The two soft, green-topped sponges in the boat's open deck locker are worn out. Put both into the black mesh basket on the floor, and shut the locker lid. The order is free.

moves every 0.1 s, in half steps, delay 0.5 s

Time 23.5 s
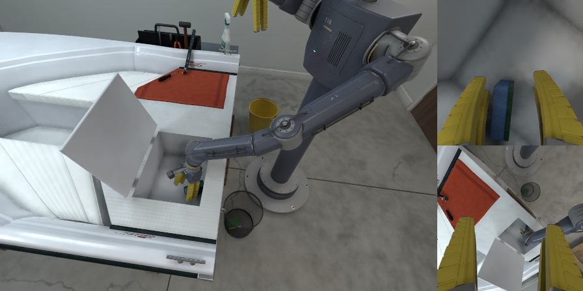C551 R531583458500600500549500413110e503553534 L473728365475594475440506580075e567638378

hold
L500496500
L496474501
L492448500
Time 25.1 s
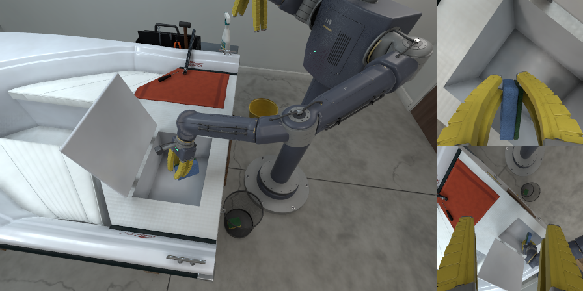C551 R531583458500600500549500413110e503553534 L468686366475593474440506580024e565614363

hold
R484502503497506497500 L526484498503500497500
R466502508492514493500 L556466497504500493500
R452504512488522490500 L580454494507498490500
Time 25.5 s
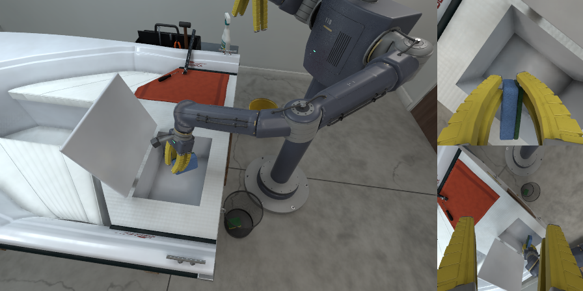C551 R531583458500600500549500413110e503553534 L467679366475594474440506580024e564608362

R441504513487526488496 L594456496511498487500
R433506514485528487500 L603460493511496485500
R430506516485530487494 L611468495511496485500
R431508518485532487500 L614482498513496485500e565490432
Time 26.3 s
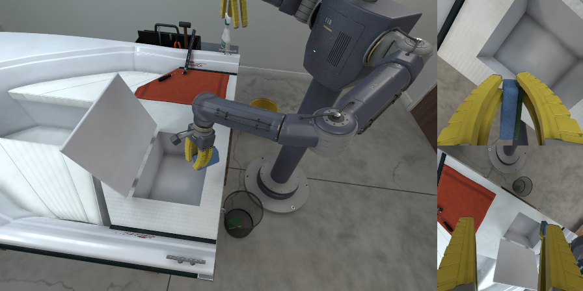C551 R516584462510599487528485405110e501562546 L490668365485597481439506579024e576599344

R431508514489532488500 L592568502511494491500
R431510512489532488500 L581582502511494493500
R431510512487532488496 L572588504508494496500
R431512512487532488500 L563592505507496498500
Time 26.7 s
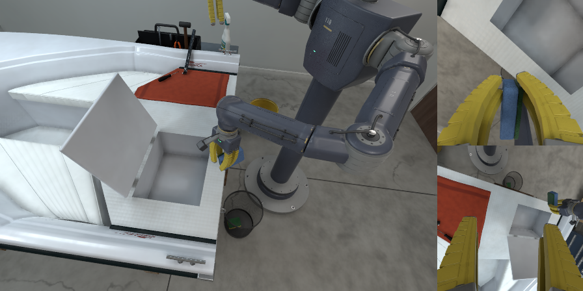C551 R501586465515595474502473404102e501571554 L514669364494599489437505577024e590599330

R431512512489532488500 L557596505
R432514510489532488500 L549600505504498499500
R430514509487532488497 L542604507504496501500
R432514508488532486500e499532497 L534606506
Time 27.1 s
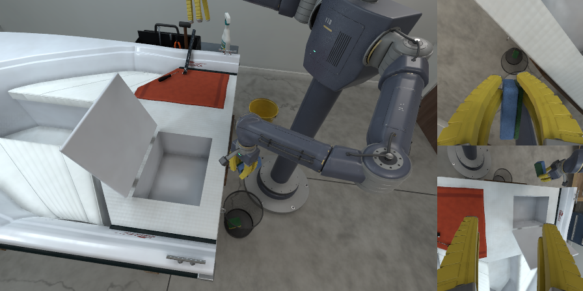C551 R486588468517591462476466409099e502577560 L533684365500600497433502575024e604608323

R433514506490532486500e498532493 L529608507501498503500
R432518504490532486500 L520608509
R434518502488532486496 L516610509499500504500
R435518500488532486500 L510610509
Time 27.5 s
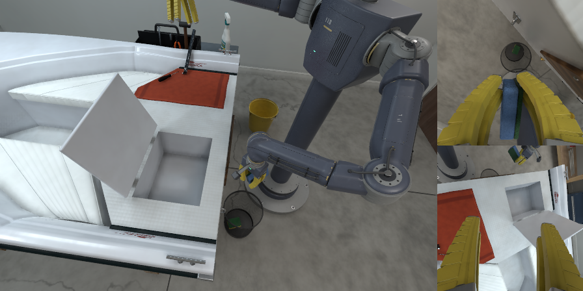C551 R471590471516585450452462421096e502583562 L544705366501600500432500573024e613621321

R436518497487530488500 L507610511499498504500
R435522492487530488500 L503610511
R435524492486532485497 L502610513
R437526488486532485500 L500610515497500501500
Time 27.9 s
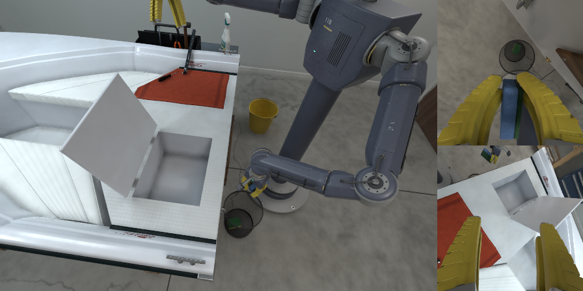C551 R458593472512580441434462435095e502590561 L550726368500600501431499572024e618635325

R438526483486530485500 L500610515
R440530479486530485500 L499610516496500505500
R441532473486530485496 L498608518496500507500
R442536465483530486500 L501608523495502509500
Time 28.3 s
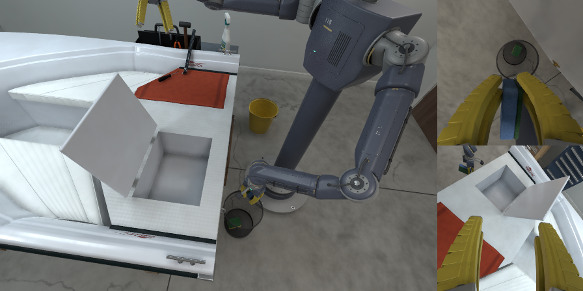C551 R442598471505572430415466459089e501595558 L551753370498600501430498572024e619649333

R443540455483530486500 L500608525494502511500
R447548441486530485500e497542442 L506608527493502515500
R450550432486530485500e498542434 L506606529492504518500
R459550424487526488500 L507598530491506520500
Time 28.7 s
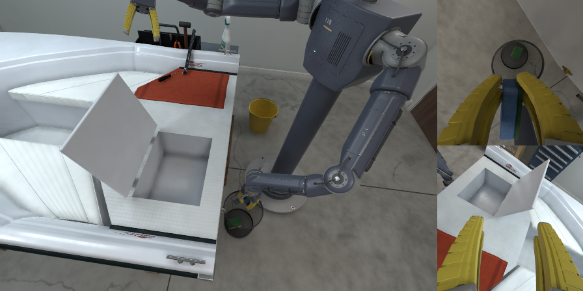C551 R429604468497564423405475482087e500600552 L552777374497600499430499572024e616663346

R469548425490522491500 L509588530491504520500
R482538436494516494500 L509570524492504518500
R490526453497510497500 L509550519493504515529
R495512475 L503524511495502509500
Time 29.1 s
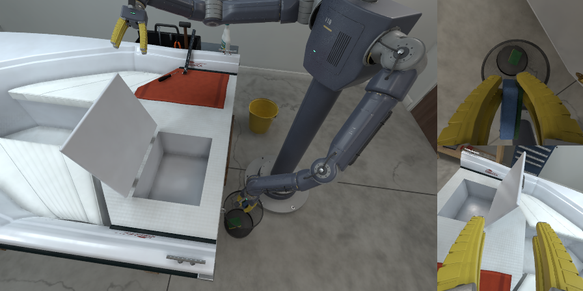C551 R417614457487556418401486506085e499607542 L552801379489599496432496573024e615677365

hold
R501500498
L498500499
hold
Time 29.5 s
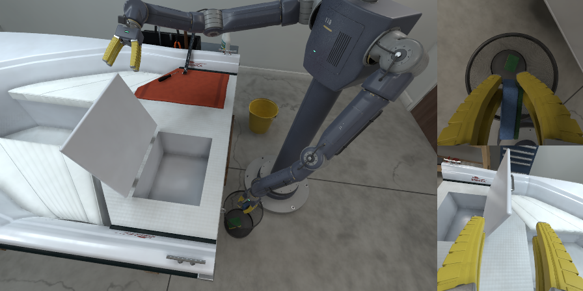C551 R411623443480551417402494520085e499613528 L555818385476597492435491576024e615687388

hold
hold
hold
hold
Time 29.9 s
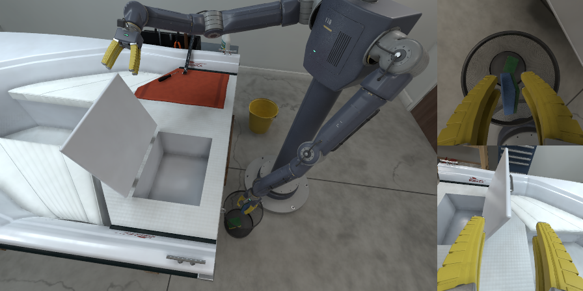C551 R411624441479551417403494521085e499614526 L555820386474596490436490576046e614688395

hold
hold
hold
hold
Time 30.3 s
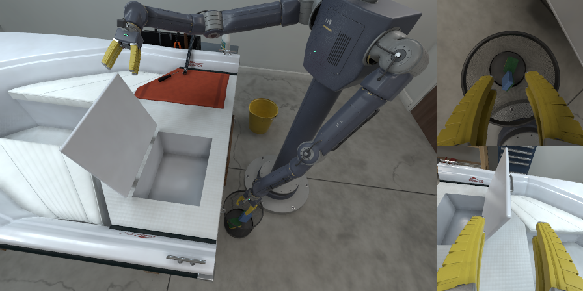C551 R411624441479551417402494521085e499614526 L555820386474596490436490576054e613688395

R500510479 L502492501505500497500
R501522456 L506478502511498493500
R505534432 L513460500516496490500e532480397
R510536430500500500478 L516446503520496490500
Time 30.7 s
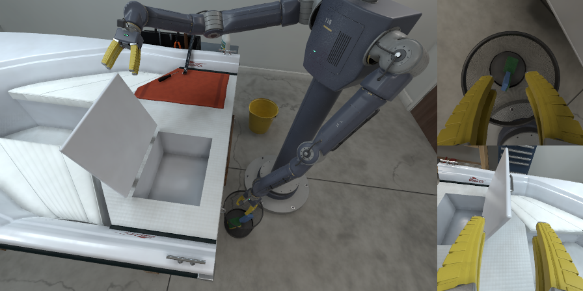C551 R411624441479551417402494521085e499614526 L555820386474596490436490576054e613688395

R541524444499498502500 L518438504520498490500
R573508467500496506460 L515436505518498491500
R596498488501494509500e522576564 L513446504513498493500
R609500494501492509463 L510462503510498495500
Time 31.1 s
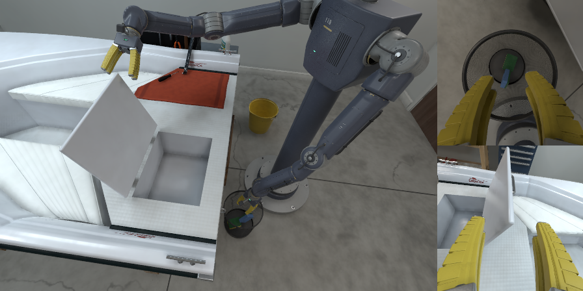C551 R411627434479551417402494521085e499615522 L556817386477597494434489575054e616687389

R610508497501490511500 L504480501
R608516496500486513492
R608518490500482515500
R605526485501480517511 L500500500
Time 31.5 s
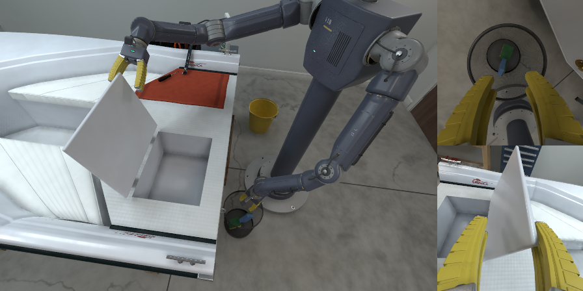C551 R421630424479551417402490519072e501622520 L559804387483598506432484572054e622681367

R600534483502476521500
R594540481503474524519e524540518
R581542483505474525500
R571542482505472525516
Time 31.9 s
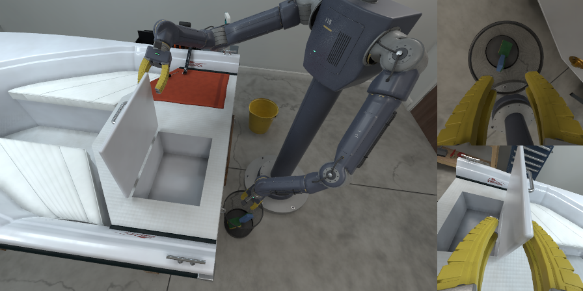C551 R444632423480550416403481511043e506634533 L560800387485598509431483570054e624679362

R560542481507472525500
R554542481507472523515
R548540481507472523500
R544542480509474524510
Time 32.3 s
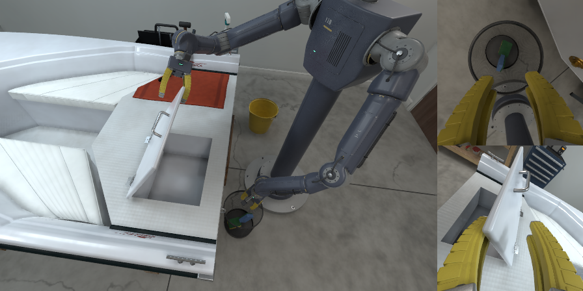C551 R465640419486549414407465495069e511643539 L560800387485598509431483571054e624679362

R541542482509474524500
R539540483509474524504
R539540483510474522500
R538542485512474523500
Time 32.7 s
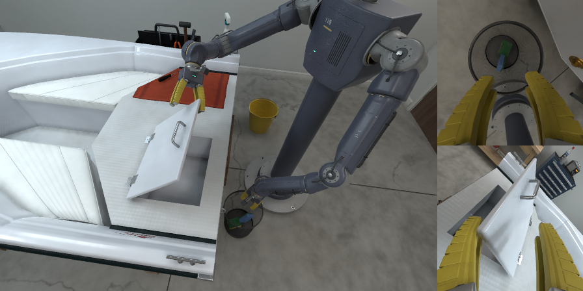C551 R477648415493551414416450478092e514647540 L560800387485598509431483571054e624679362

R535542488511476524500
R533542489512480527500
R528542492512482529500e497500489
R525540495514484529500e499500489
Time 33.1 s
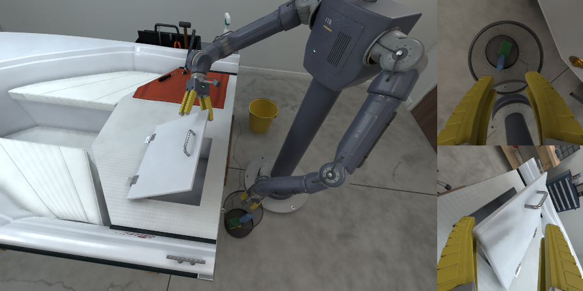C551 R487659411500556417436437457107e514648539 L560800387485598509431483571054e624679362

R524542497514486529500
R522540496512486529500
R520536496511486526500
R518528497509488524500
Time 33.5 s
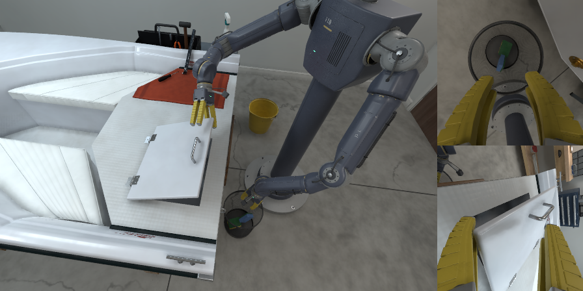C551 R494669409502563422458430442107e513647537 L560800387485598509431483571054e624679362

R513516504508494515500
R509504511504498508500
R503498516
R502494520502500501500
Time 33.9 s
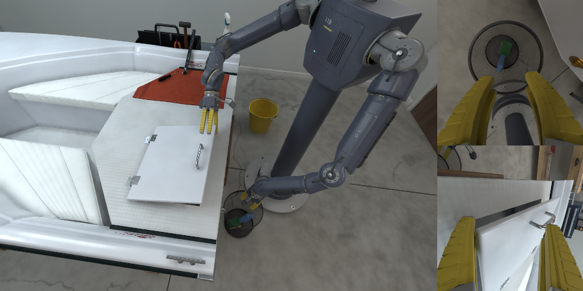C551 R500679408496569427481428433108e514648536 L560800387485598509431483571054e624679362

R503484524
R501474530502500501500
R502454532
R504434535
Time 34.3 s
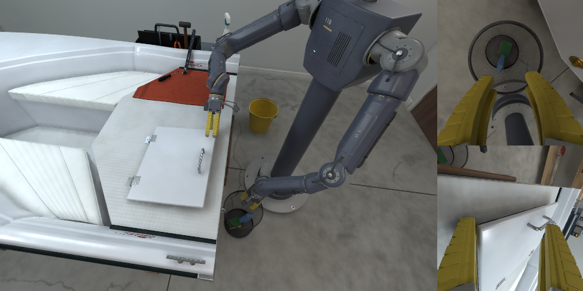C551 R502683410492571430491429430108e514648537 L560800387485598509431483571054e624679362

R505422537
R503422537
R503434530
R502452521
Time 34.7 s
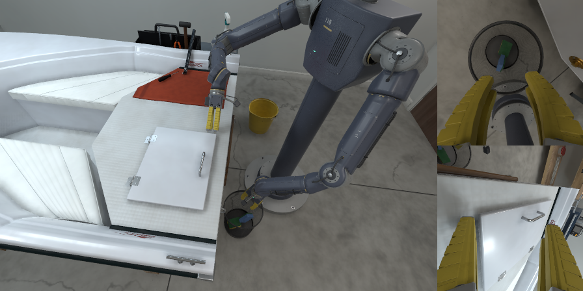C551 R503678415491571430491430429108e513646541 L560800387485598509431483571054e624679362

R501474511
R501492503
hold
hold
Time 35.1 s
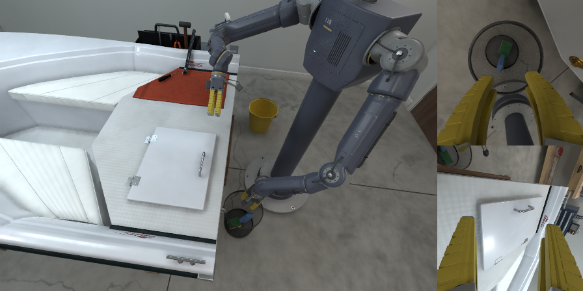C551 R504664422491571430492430429108e510637548 L560800387485598509431483571054e624679362

hold
hold
hold
hold
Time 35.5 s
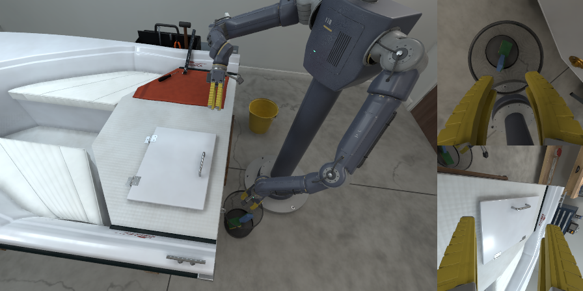C551 R504657425492571430491430429108e508633551 L560800387485598509431483571054e624679362

hold
hold
hold
hold
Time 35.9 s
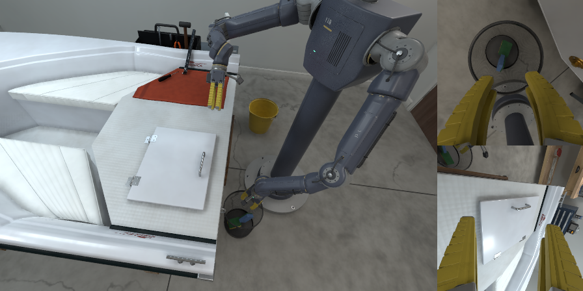C551 R504657425492571430491430429108e508633551 L560800387485598509431483571054e624679362

hold
hold
hold
hold
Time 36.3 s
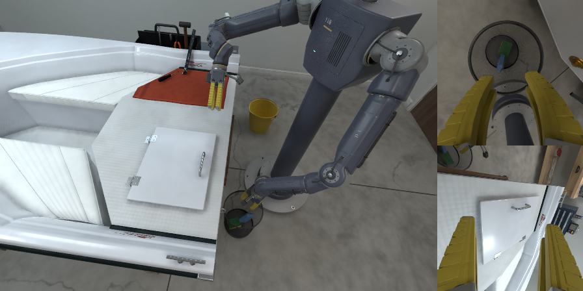C551 R504657425492571430491430429108e508633551 L560800387485598509431483571054e624679362

done
